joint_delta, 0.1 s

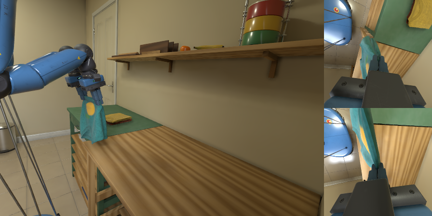R joints -21 -17 135 -5 -101 -74, 364 -131 251, 31 2 -95, 95 4 31, 7. L joints -43 -7 126 -13 -106 131, 357 22 252, 31 1 -95, 95 4 31, 7. Torso joints 841. Base. Camera 14 -822 397, 75 63 -21, 65 -75 8

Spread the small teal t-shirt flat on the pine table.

R505497502503503496499 L495502499497499503498 B498460492
